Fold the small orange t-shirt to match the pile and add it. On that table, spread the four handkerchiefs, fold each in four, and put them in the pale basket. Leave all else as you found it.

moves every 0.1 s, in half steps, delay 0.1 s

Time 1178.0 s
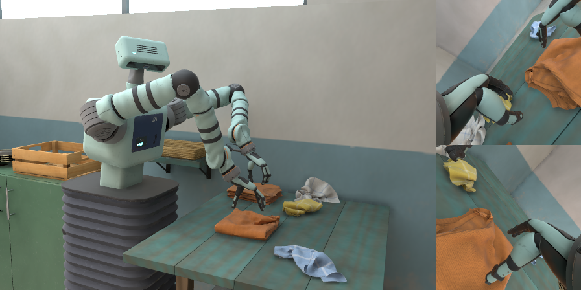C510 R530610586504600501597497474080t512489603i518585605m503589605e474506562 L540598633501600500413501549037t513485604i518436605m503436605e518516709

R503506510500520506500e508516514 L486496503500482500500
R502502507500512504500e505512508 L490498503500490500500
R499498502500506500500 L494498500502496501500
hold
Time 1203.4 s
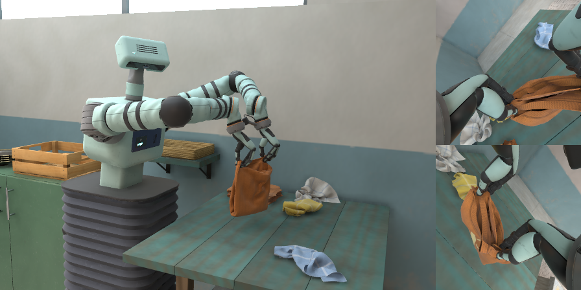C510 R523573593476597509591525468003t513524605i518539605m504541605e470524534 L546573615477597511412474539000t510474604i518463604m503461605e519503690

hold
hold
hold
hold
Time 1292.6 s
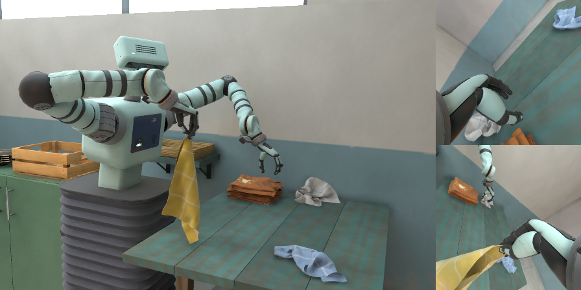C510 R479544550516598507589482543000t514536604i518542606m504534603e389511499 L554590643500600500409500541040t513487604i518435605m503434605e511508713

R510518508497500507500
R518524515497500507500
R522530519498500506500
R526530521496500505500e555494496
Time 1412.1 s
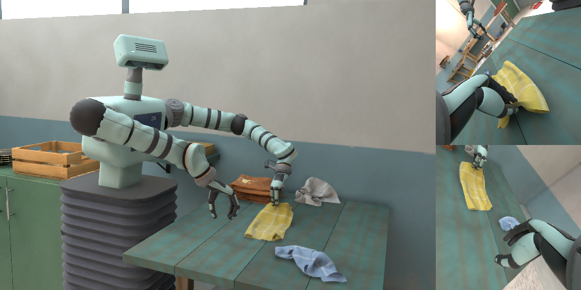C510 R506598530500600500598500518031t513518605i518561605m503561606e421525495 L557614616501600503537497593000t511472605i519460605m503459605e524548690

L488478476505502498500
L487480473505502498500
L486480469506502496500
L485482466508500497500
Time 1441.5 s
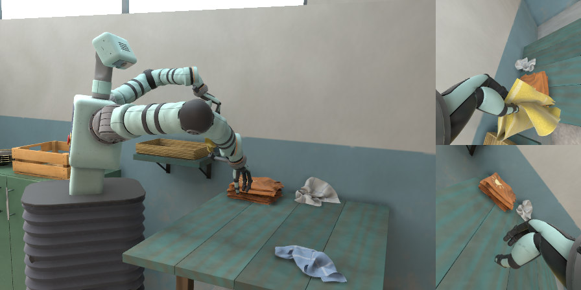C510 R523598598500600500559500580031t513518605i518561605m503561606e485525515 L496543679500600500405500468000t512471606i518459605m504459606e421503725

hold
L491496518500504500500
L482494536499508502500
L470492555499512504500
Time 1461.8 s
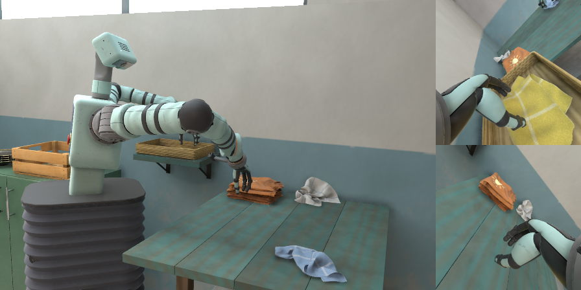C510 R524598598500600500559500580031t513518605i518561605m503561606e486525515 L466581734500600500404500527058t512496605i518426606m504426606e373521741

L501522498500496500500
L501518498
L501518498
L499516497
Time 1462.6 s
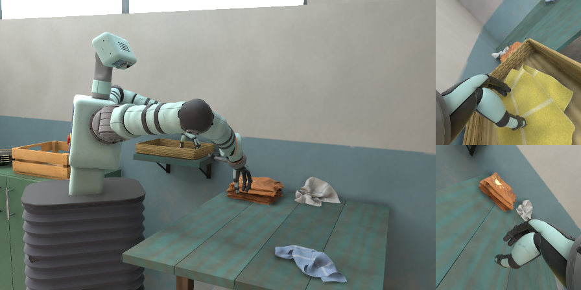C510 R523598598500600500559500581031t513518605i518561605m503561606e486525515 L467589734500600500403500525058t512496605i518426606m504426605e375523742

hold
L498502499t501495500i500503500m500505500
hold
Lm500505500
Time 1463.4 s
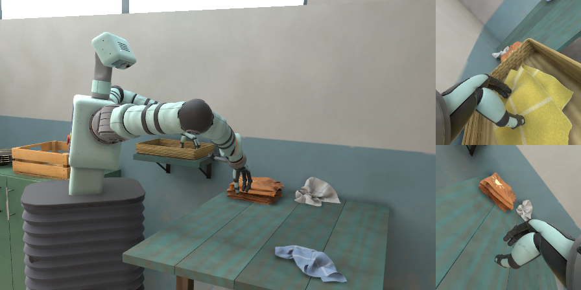C510 R523598598500600500559500581031t513518605i518561605m503561606e486525515 L467590734500600500403500524048t512492604i518430606m504433605e375523742

Lt501495500i500504500m500505500
Lt501495500i500505500m500505500
Lt500495500i500506500m500505500
Lt500495500m500505500
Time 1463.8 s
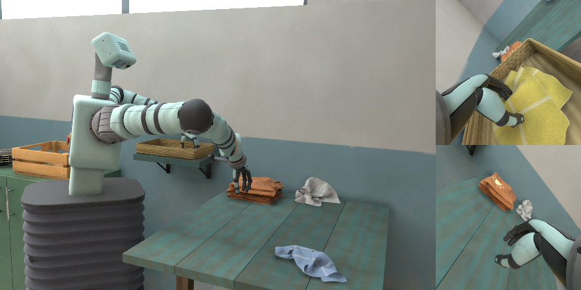C510 R523598598500600500559500581031t513518605i518561605m503561606e486525515 L467589734500600500403500524040t512489604i518435606m504439605e375523742

Lt500495500i500506500m500505500
Lt500495500i500507500m500505500
Lt500495500i500507500m500505500
Lt500495500i500507499m500505500
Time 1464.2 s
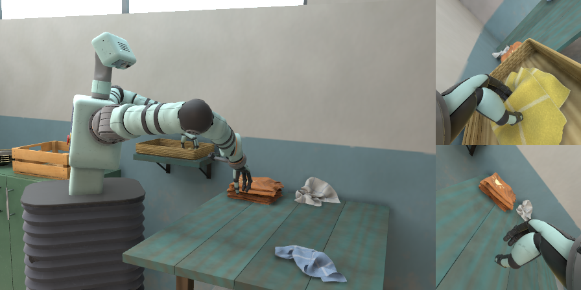C510 R523598598500600500559500581031t513518605i518561605m503561606e486525515 L467589734500600500403500524031t512486605i518441606m504444605e375523742

Lt500495500i500508499m500505500
Lt500494500m500505500
Li500505500m500505500
L498502499t501493500i500504500m500505500
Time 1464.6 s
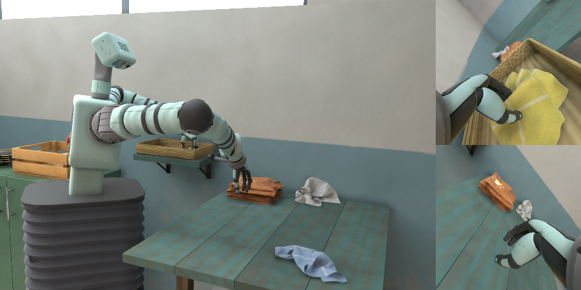C510 R523598598500600500559500581031t513518605i518561605m503561606e486525515 L467589734500600500403500524022t512483605i518449605m504450605e375523742

Lt501492500i500505500m500505500
Lt500492500i500505500m500506500
Li500505500m500506500
Lt500497499i500505500m500506499
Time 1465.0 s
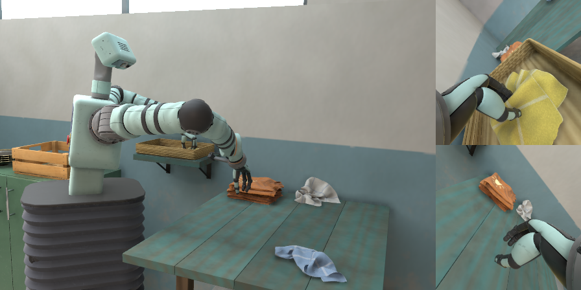C510 R523598598500600500559500581031t513518605i518561605m503561606e486525515 L467589734500600500403500524012t512479605i518454606m504456606e375523742

Li500506499m500507499
Li500506498m500501499
Lt500492499i499502499m500501499
Lt501488498i499502499m500501499
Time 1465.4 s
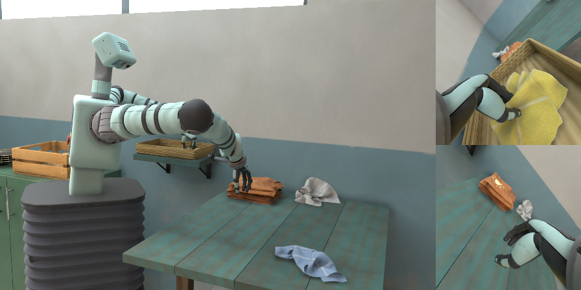C510 R523598598500600500559500580031t513518605i518561605m503561606e486525515 L467589734500600500403500524007t513479605i518460604m504459605e375523742

Lt501487498i499503499m500502499
Lm500503499
Li500504499
Lt501491498m500504499
Li499505498
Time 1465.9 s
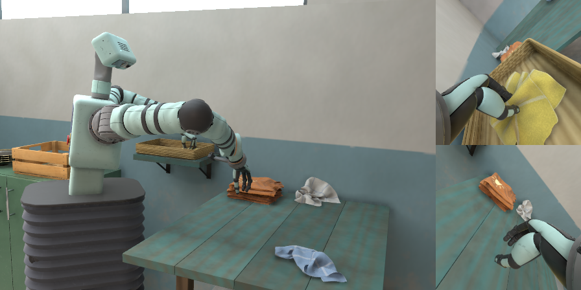C510 R523598598500600500559500581031t513518605i518561605m503561606e486525515 L467589734500600500403500524002t513474605i518460605m503459605e375523742

Lt501490498m500504499
Lt501489497i499505498
Lm501504498
Li500506498
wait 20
L498500499
L498496499
L498490499
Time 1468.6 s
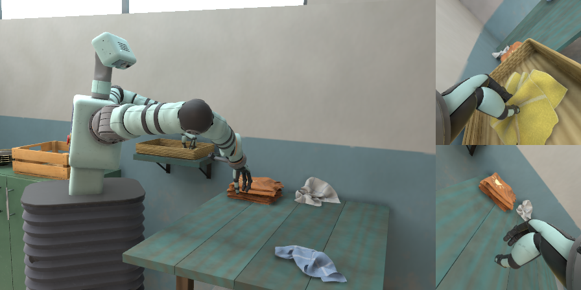C510 R523598598500600500559500581031t513518605i518561605m503561606e486525515 L467589734500600500403500524001t513474605i518461605m504461605e375523742

L496482499
L496478499
L499476497
L499474497
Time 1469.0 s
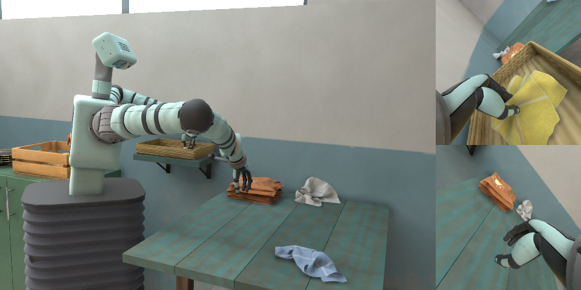C510 R524598598500600500559500580031t513518605i518561605m503561606e486525515 L467586734500600500403500524001t513474605i518461605m504461605e374522741

L498472499
L498472499
L498472499
L498468499
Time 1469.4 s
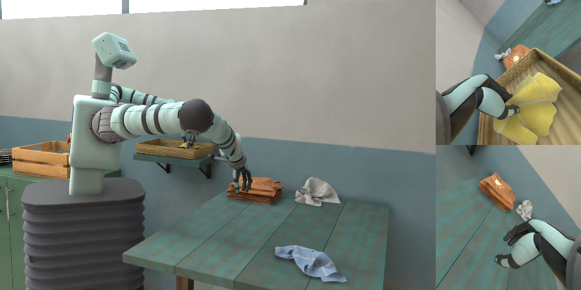C510 R524598598500600500559500581031t513518605i518561605m503561606e486525515 L467581734500600500403500524001t513474605i518461605m504461605e373520741

L499466497
L497462497
L497460497
L497460497
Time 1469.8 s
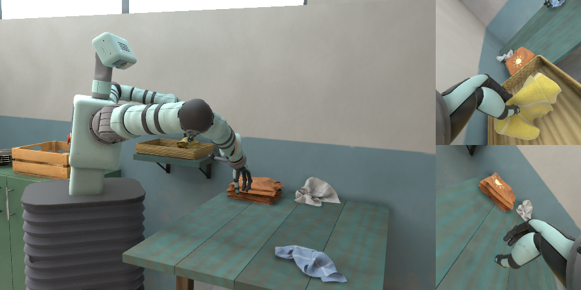C510 R524598598500600500559500581031t513518605i518561605m503561606e486525515 L467573734500600500403500524001t513474605i518461605m504461605e372518740

L499458497
L499464497
L496474499
L496484499
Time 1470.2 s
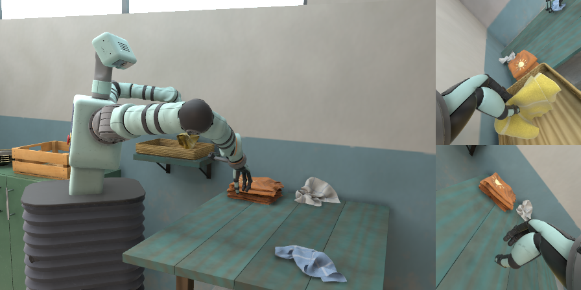C510 R524598598500600500559500581031t513518605i518561605m503561606e486525515 L467566734500600500403500524001t513474605i518461605m504461605e372517740

hold
hold
hold
hold
L504484495
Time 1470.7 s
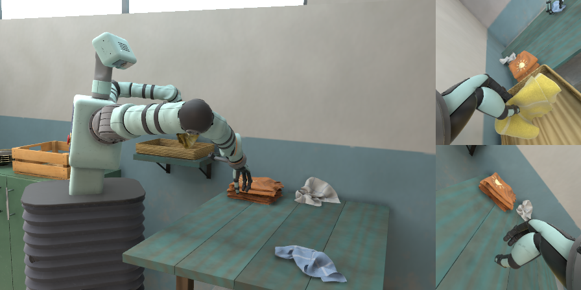C510 R524598598500600500559500581031t513518605i518561605m503561606e486525515 L467565734500600500403500524001t513474605i518461605m504461605e371517740

L507472492500498500500
L512460485500494500500
L517454479500492500500
L522464472500490500500
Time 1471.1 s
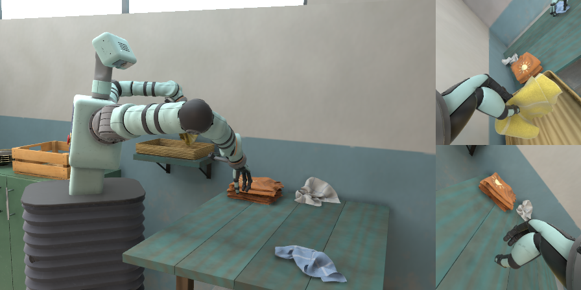C510 R523598598500600500559500580031t513518605i518561605m503561606e486525515 L470557731500600500402500520001t513474605i518461605m504461605e374516740

L525478469500488500500
L527490463501488498500
L530496456501486498500
L530498450500484500500
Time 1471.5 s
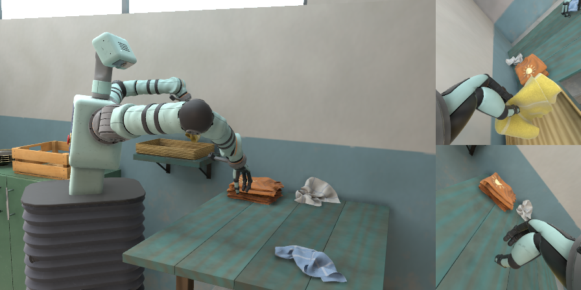C510 R524598598500600500559500580031t513518605i518561605m503561606e486525515 L476555723500600500401500510001t513474605i518461605m504461605e381517741

L531498443500484500500
L534500434500484500500e557498497
L535500426500484500500
L538502420501484498500
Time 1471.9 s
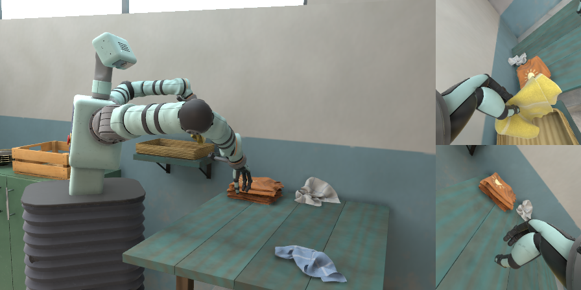C510 R524598598500600500559500580031t513518605i518561605m503561606e486526515 L484555709499600500400499498001t513474605i518461604m504461605e394517740

L539504416501484498500
L540506408498484499500
L541508406498484499500
L535508421500488500500
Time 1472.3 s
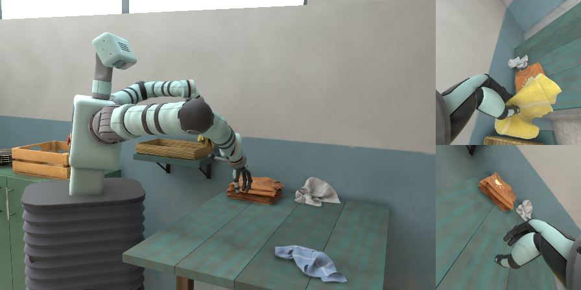C510 R524598598500600500559500580031t513518605i518561605m503561606e486525515 L494557689500600500401500485001t513474605i518461604m504461605e413517734

L525504441500492500500
L512500468
L499498491499498497500
hold
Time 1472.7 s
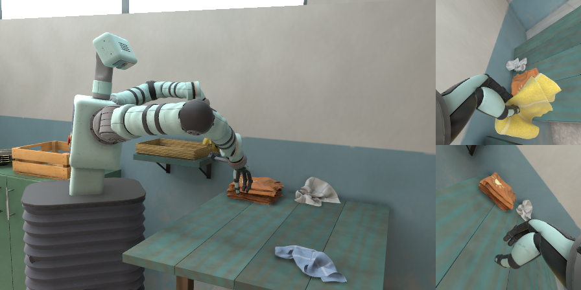C510 R524598598500600501559500581031t513518605i518561605m503561606e485525515 L498558681500600500402500481001t513474605i518461604m504461605e421516730

hold
hold
hold
hold
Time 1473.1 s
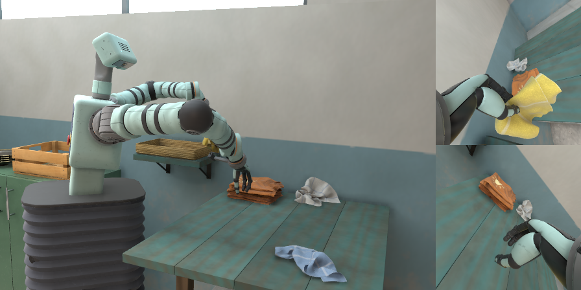C510 R524598598500600500559500580031t513518605i518561605m503561606e485525515 L498558681500600500402500481001t513474605i518461604m504461605e421516730

B501501496
B503503487
B505505476
B508507465
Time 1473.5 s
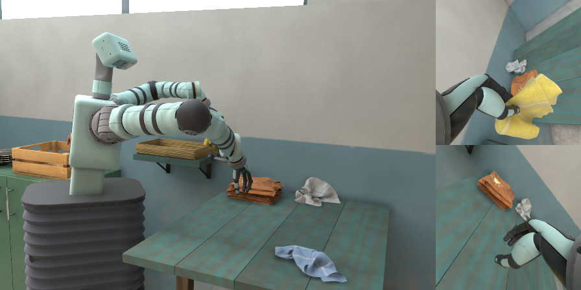C510 R524598594500600501563500578031t513518605i518561605m503561606e483525513 L501558678500600500401500485001t513474605i518461604m504461605e427516730

B510509455
B512511446
B514513438
B516514432
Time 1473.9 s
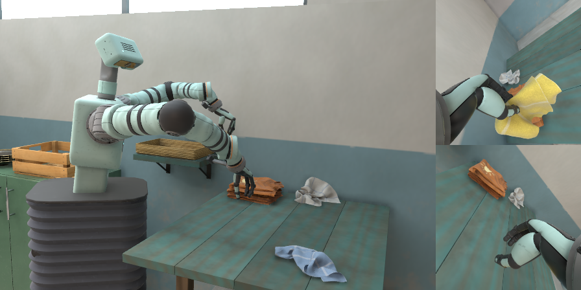C510 R524598578500600500574500567031t513518605i518561605m503561606e469525505 L515558665500600500400500501001t513474605i518461604m504461605e450516728

B517514427
B517515425
B517515425
B517514426
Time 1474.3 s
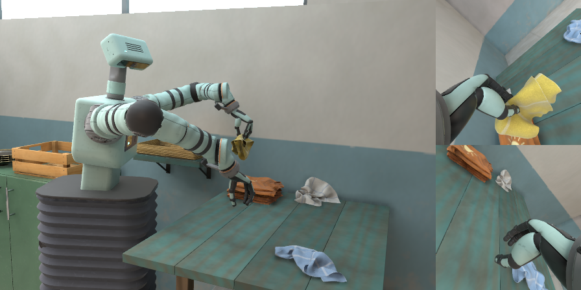C510 R519598556500600500588500548031t513518605i518561605m503561606e449525497 L531558643500600500403500524001t513474605i518461604m504461605e482516719

B517514428
B516514432
B514512440
B511510448
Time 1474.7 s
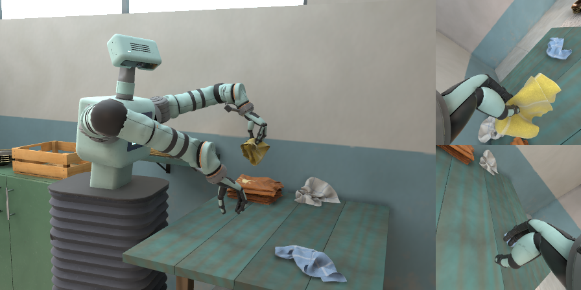C510 R510598538500600500596500529031t513518605i518561605m503561606e430525495 L540558620500600500410500544001t513474605i518461604m504461605e508516705

B509509457
B508507466
B505505478
B502502490
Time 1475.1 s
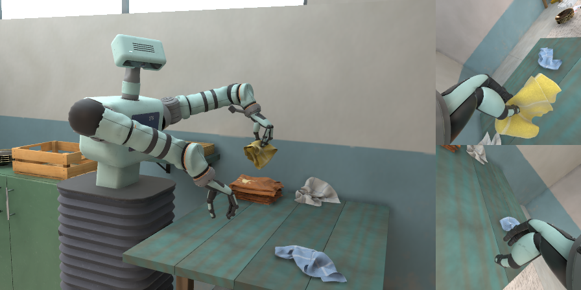C510 R504598529500600500598500518031t513518605i518561605m503561606e420525495 L543558608500600500415500553001t513474605i518461604m504461605e520516696

hold
hold
hold
hold
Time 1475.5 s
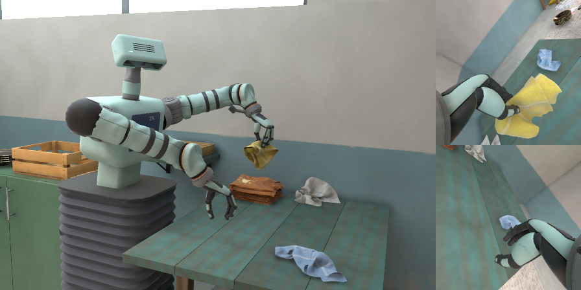C510 R504598529500600500598500518031t513518605i518561605m503561606e419525495 L542558607500600500416500554001t513474605i518461604m504461605e520516695

hold
L498516499
L494536493
L494556489500502500500
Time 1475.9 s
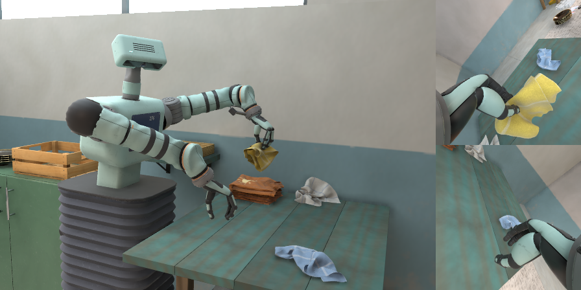C510 R504598529500600500598500518031t513518605i518561605m503561606e419525495 L542562606500600500416500554001t513474605i518461604m504461605e521518695

L492570486
L492574486
L494572487500502500500
L494568489
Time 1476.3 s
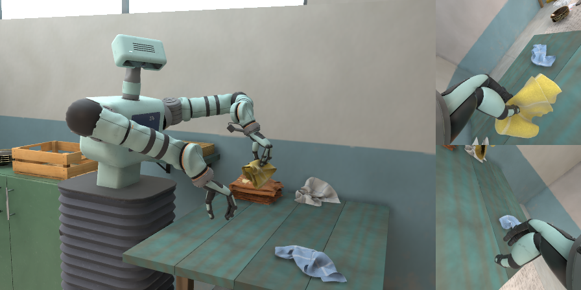C510 R504598529500600500598500518031t513518605i518561605m503561606e419525495 L541579603500600500416500555001t513474605i518461604m504461605e524528691

L494564489498502499500
L495558492
L497556492500502500500
L496552494
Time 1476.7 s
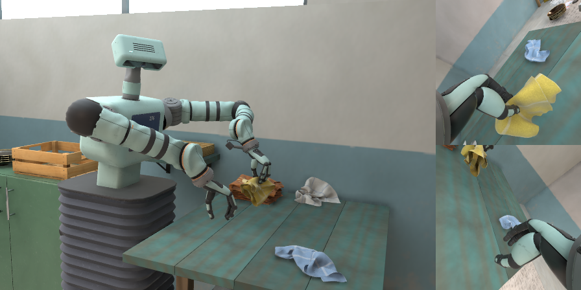C510 R504598529500600500598500518031t513518605i518561605m503561606e419525495 L540593601500600500417500556001t513474605i518461604m504461605e525537688

L496548494
L498544495
L497540497
L497536497
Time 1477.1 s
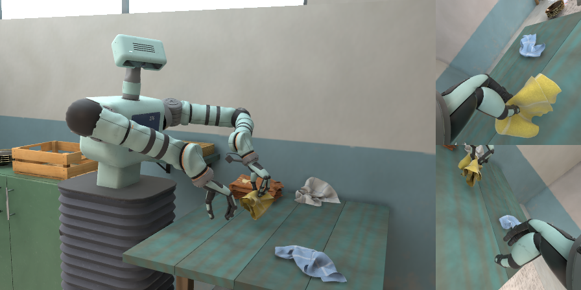C510 R504598529500600500598500518031t513518605i518561605m503561606e419525495 L540604599499600500417499556001t513474605i518461604m504461605e524544686

L498534499
L500524500
L498516499
hold
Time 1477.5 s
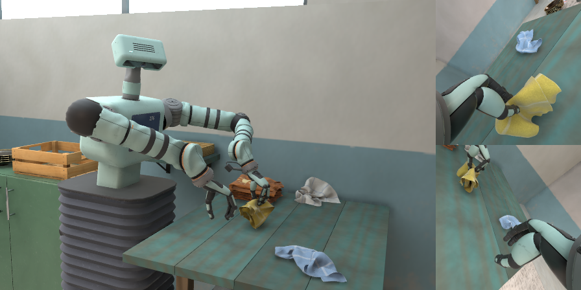C510 R504598529500600500598500518031t513518605i518561605m503561606e419525495 L540611598499600500417499556001t513474605i518461604m504461605e524548685

hold
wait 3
L501498503
hold
hold
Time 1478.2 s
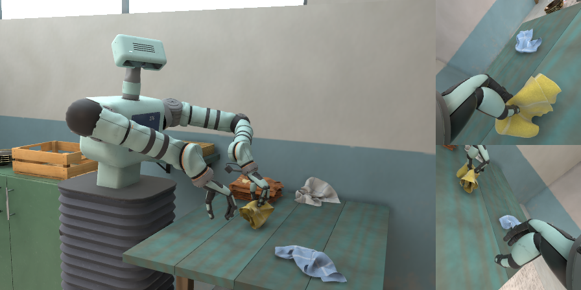C510 R504598529500600500598500518031t513518605i518561605m503561606e419525495 L540611598500600500417500556001t513474605i518461604m504461605e524549685

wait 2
L497502503
L493506506
L491512507
L491518507
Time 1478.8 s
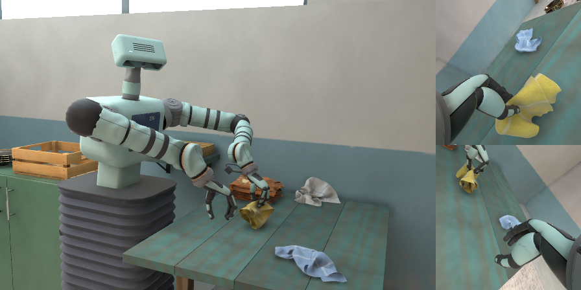C510 R504598529500600500598500518031t513518605i518561605m503561606e419525495 L540612599500600500417500556001t513474605i518461604m504461605e524550685

L492520505
L493518506
L493518506e498508499
L493518506e499508497
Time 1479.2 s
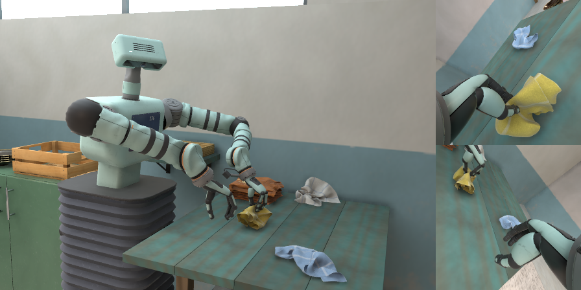C510 R504598529500600500598500518031t513518605i518561605m503561606e419525495 L538617600500600500417500556001t513474605i518461604m504461605e523553685

L494516504
L494516504
L497516503
L497516503
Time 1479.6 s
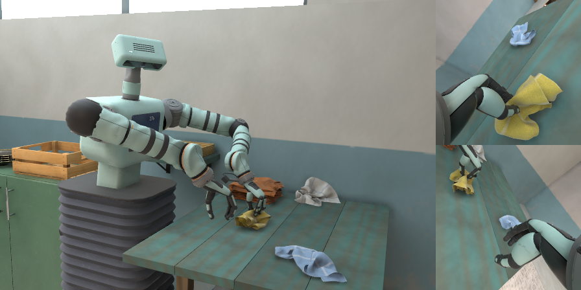C510 R504598529500600500598500518031t513518605i518561605m503561606e419525495 L537622601500600500417500556001t513474605i518461604m504461605e523555685

L497514501
L499514502
L499514502
L500512500
